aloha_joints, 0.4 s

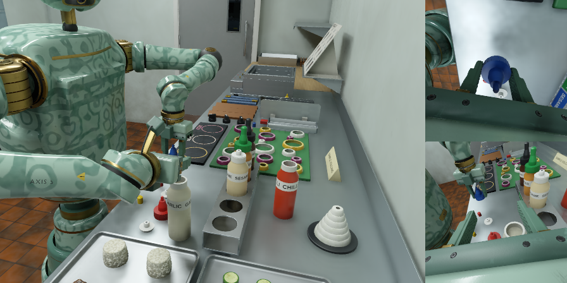R joints 95 74 -104 113 -33 56 -108, 407 -180 1075, 0 95 -30, 100 0 -1, 72. L joints 95 26 -101 128 111 -97 33, 319 67 953, -1 -1 -100, 99 -16 -1, 46. Torso joints 342. Base. Camera 648 -761 1387, -22 89 -39, 97 25 2
[1.656, 0.453, -1.762, 2.230, 1.946, -1.701, 0.578, 0.42, 1.654, 1.294, -1.809, 1.974, -0.574, 0.981, -1.882, 0.65, 0.342, 0.000, 0.000, 0.000]

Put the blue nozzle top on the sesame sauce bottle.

[1.732, 0.417, -1.762, 2.125, 2.020, -1.667, 0.789, 0.34, 1.654, 1.294, -1.809, 1.974, -0.574, 0.981, -1.882, 0.65, 0.342, 0.000, 0.000, 0.000]
